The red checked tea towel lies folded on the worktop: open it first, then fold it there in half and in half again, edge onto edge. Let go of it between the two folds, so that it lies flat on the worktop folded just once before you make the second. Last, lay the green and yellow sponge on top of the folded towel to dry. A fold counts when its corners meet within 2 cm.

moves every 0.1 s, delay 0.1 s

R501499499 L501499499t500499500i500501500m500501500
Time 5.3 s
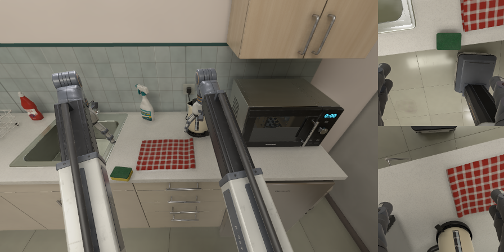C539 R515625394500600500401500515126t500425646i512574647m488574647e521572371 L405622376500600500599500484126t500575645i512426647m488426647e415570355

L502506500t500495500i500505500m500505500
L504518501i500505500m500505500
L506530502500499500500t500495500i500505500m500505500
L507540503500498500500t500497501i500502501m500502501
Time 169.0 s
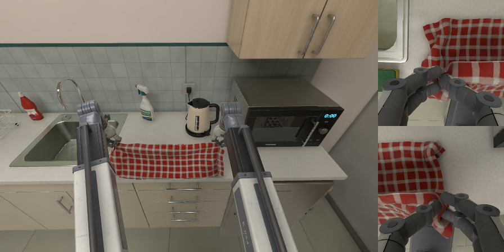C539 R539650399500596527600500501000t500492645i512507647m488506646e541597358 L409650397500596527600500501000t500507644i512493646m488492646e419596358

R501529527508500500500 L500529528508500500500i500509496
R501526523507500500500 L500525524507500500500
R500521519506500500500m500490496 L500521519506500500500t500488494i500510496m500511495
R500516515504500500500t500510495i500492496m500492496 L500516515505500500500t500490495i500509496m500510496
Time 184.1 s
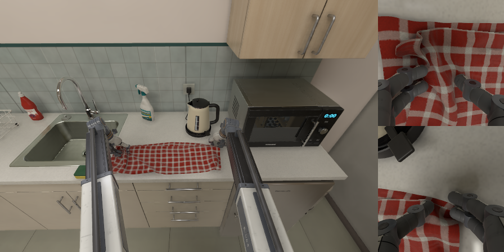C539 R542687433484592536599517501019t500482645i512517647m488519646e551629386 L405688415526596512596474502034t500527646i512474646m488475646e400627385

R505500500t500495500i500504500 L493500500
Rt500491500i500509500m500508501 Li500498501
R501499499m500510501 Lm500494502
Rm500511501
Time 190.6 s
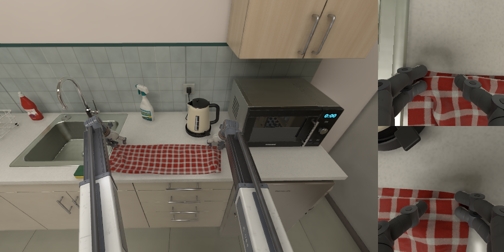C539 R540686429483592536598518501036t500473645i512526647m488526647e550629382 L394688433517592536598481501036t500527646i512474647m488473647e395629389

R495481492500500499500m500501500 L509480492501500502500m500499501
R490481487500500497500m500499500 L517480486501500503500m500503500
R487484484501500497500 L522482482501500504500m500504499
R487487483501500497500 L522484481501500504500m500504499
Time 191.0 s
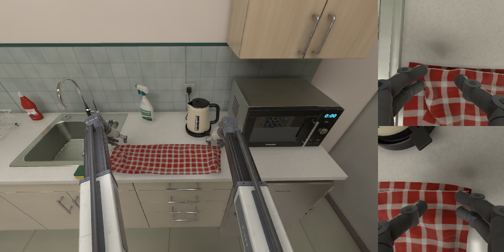C539 R537679426485592536599515501037t500473645i512526647m488527647e548623379 L399680430515592536599484501037t500527646i512474647m488471648e400623386

R489489485501500497500m500499500 L520486483501500503500
R490490487500500497500 L517489486501500502500
R492493490500500498500 L512492490501500502500
R495494492 L509493492
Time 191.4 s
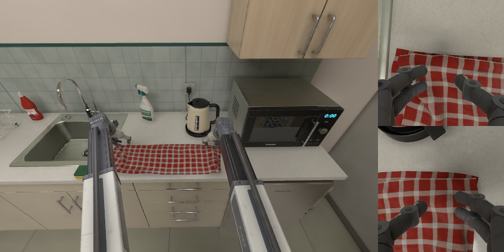C539 R532675420489592537599511501036t500473645i512526647m488526647e541620373 L406676424510592538599488501036t500527646i512474647m488474647e409619378

L505495495500500501500
hold
hold
hold
hold
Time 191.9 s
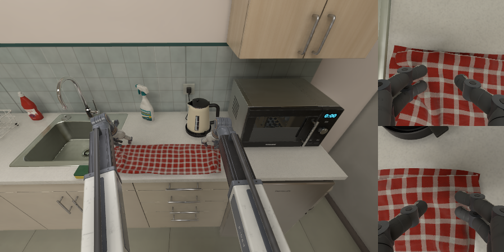C539 R531675419490592537599511501036t500473645i512526647m488526647e540619371 L408675422509592538599490501036t500527646i512474647m488474647e412618376

R502500489497500501500 L498500490497500499500
R505501479494499504500 L494502481494501498500
R508502468491498506500 L490503473492502497500
R509503463489498507500 L488505467490502496500
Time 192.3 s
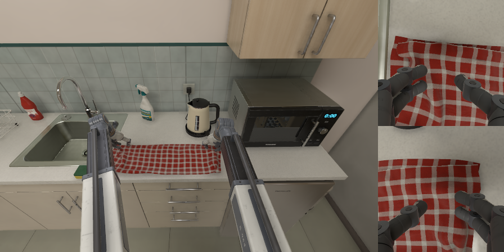C539 R532675413486594532599514502036t500473645i512526647m488526647e542618369 L406676417511594533599488501036t500527646i512474647m488474647e411618375

R509504460488497507500 L488506464488502496500
R509505460488497507500 L488507464488501496500
R509507462488498507500 L488508467489501497500
R507509465489498507500 L489510469490502497500
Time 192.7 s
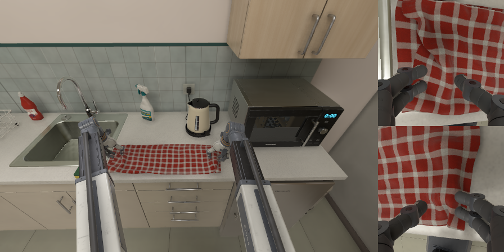C539 R536678397476596515597524502036t500473645i512526647m488526647e550619363 L401679403518597517598482501036t500527646i512474647m488474647e404619370

R502513475492498505500 L492514478492502497500
R498516486496499503500 L496517488495501498500
R497515495 L498515495
R497511498 L500510498
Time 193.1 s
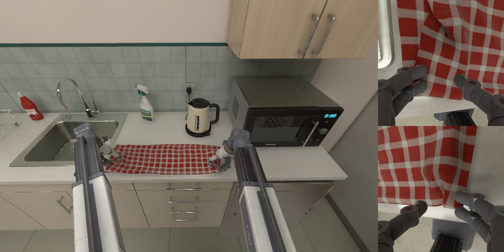C539 R536684388469595506595531501036t500473645i512526647m488526647e554624359 L398686395521597507598479501036t500527646i512474647m488474647e398623368

L501505499
hold
hold
hold
hold
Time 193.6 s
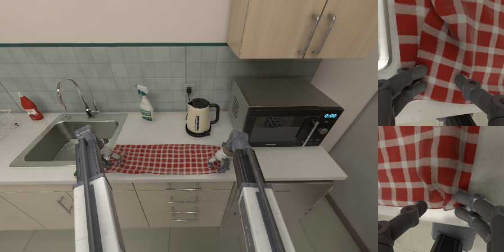C539 R536686388469595505595531501036t500473645i512526647m488526647e554627359 L398688395521597507598479501036t500527646i512474647m488474647e398626368

L500498499
R500499500
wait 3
R501496503499500500500
R501494507
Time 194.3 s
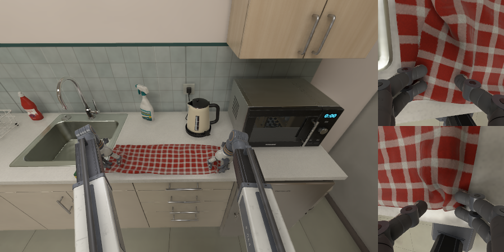C539 R536686388469595505595531501036t500473645i512526647m488526647e553627359 L398688395521597507598479501036t500527646i512474647m488474647e398626368

R500496509499499500500
R499500509498499500500 L500500499
R499503506498499500500
R499504503498499500500 L501500499
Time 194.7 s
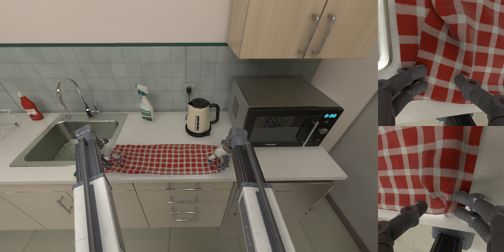C539 R535685391469595503595531501036t500473645i512526647m488526647e553626365 L398688395521597507598479501036t500527646i512474647m488474647e398626368

R500503500 L501499499
hold
hold
hold
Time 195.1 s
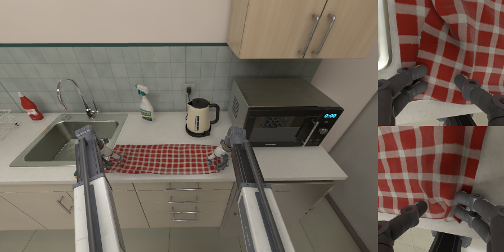C539 R535687393470595501595530502035t500473645i512526646m488525646e553627367 L398688395521597507598479501035t500527646i512474647m488474647e398626368

L500500499
Rm500501500 L500501499m500499500
R500500499m500502500
hold
R500500499m500502501
L501501499
Rm500502501 Lm500498501
L501500499i500500499
Rm500503501 Lm500497501
Ri500501501
Li500499500
hold
Lm500497502
R502501498m500503501
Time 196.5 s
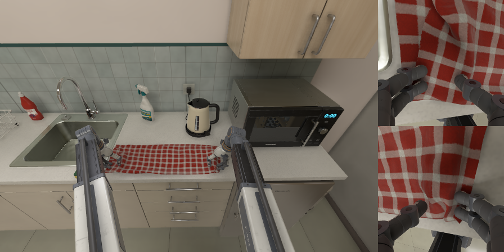C539 R535687393470595501595530502035t500473645i512526647m488525646e553627367 L398689395521598507598479501035t500527646i512474646m488475646e398627368

R505500497 L499500497
R507500496i500502500m500504501 L499501496
R508500496 L499501495m500496501
R508500496 L499500495m500495501
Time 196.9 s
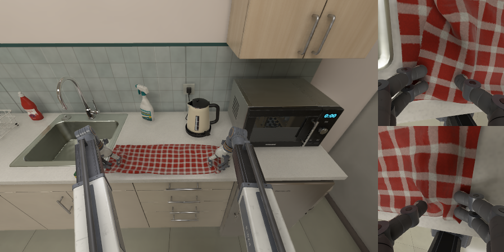C539 R537687392470595501595530501035t500473645i512525647m488525646e554627366 L398688394521598507598479501035t500527646i512474646m488476647e398627368

R508500496 L498500495
R507500496i500502500m500505501 L498501495
R507500496 L499501495m500494501
R508500496 L499500495
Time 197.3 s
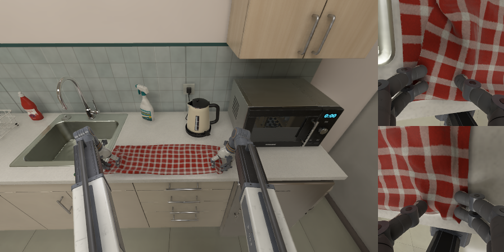C539 R540687390470595501595530502036t500473645i512526646m488525646e557627365 L397688392521598507598479501035t500527646i512474646m488476646e398627366

R509500496 L498500495
R507500497i500502501 L498500496
Ri500500501 L499501497
R501501499i500499500m500505502 Lm500494502
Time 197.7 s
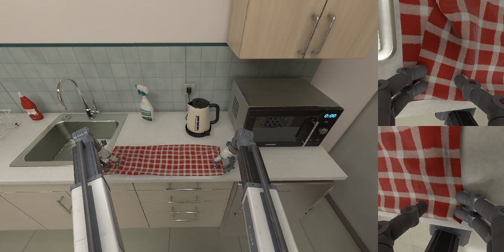C539 R543687389469595501595531501036t500473645i512527647m488525646e559627364 L397688391521598507598479501035t500527646i512474646m488474646e397627365

hold
R500500499 L500500499
Rm500506502
hold
Rm500506501
Lm500494501
R500496500m500507501 L500495499
R498486501501500500500 L501486501501499501500
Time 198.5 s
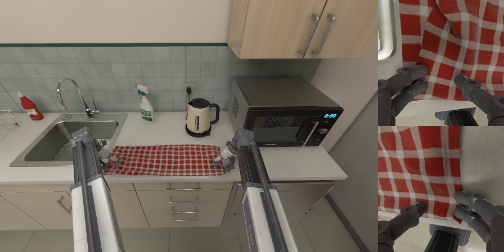C539 R543687389470595501595530501036t500473645i512526647m488526647e559627364 L397688391521598507598479501035t500527646i512474646m488474647e397626365

R492479508504501498500t500492500i500508500m500514500 L507479508504499502500t500508500i500492501m500488500
R483478518509502495500t500488500i500512500m500510499 L516478517507499503500t500513499i500488500
R477482526512502492500m500506499 L522481524510499505500t500511500m500494499
R474485529513502491500m500501499 L524483528511499506500i500494500
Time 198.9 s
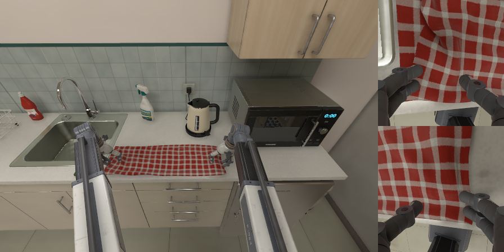C539 R538679395474596509597526502054t500465645i512534647m488539647e555621364 L401681396517597514598482501054t500535645i512466647m488462647e401621365

R473487529514502491500 L525485528512499506500t500502500
R473487529514502491500m500499500 L525485529512498506500
R475489527513502492500 L523487526511498505500
R478491523512502493500 L519488523510499504500
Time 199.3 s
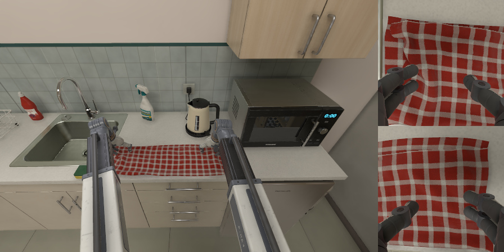C539 R527674408488595528599512503060t500461645i512538647m488538647e539617365 L411675409508595530600491501060t500539645i512462647m488462647e415617367

R482492518510502495500 L515491517508499503500
R487493513507501496500 L512493512506499503500
R493495508504501497500 L508495507504500502500
L504496503
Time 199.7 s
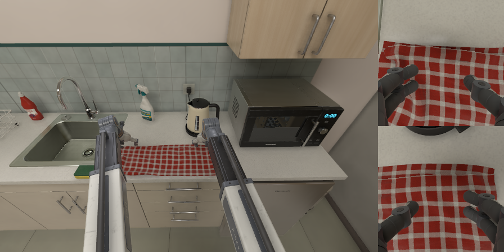C539 R520671416495592540600504502059t500461645i512538647m488538647e528616367 L416672417503592540600496502060t500539645i512462647m488462647e423616368

R500499499501500500500 L501498500501500500500
hold
hold
hold
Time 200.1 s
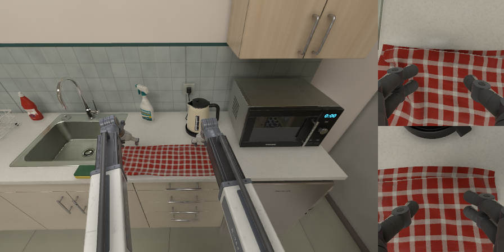C539 R520671416496591541600504501059t500461645i512538647m488538647e527617366 L417671417503591541600496502060t500539645i512462647m488462647e424616368

hold
R501499499
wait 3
L497499500498506504500t500492500i500508500m500508500
L493501500495512507500t500488500i500512500m500512500
L490502501493518510500t500489500i500512500m500512500
